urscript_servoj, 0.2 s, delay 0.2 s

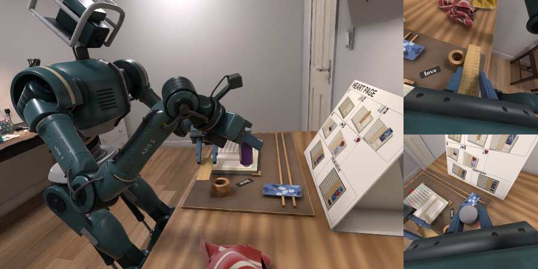R joints 44 23 -4 92 57 -91 153, 603 -223 197, 55 55 -64, 71 -71 0, 29. L joints 37 11 -40 99 -117 75 -32, 452 -82 86, 8 -77 -63, -99 -11 1, 38. Torso joints 352. Base. Camera 641 -740 399, -27 91 -32, 96 25 -11
servoj([0.7595, 0.4069, -0.0642, 1.6085, 0.9864, -1.5803, 2.6746]) # right
rq_move(188) # right
servoj([0.6410, 0.1873, -0.7067, 1.7214, -2.0479, 1.3107, -0.5530]) # left
rq_move(167) # left
set_torso([0.352])
set_base([0.000, 0.000, 0.0000])

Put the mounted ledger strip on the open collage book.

rq_move(211) # right
servoj([0.5852, 0.2487, -0.6729, 1.9355, -2.2837, 1.3207, -0.2019]) # left
rq_move(185) # left
set_base([0.000, 0.000, 0.0001])
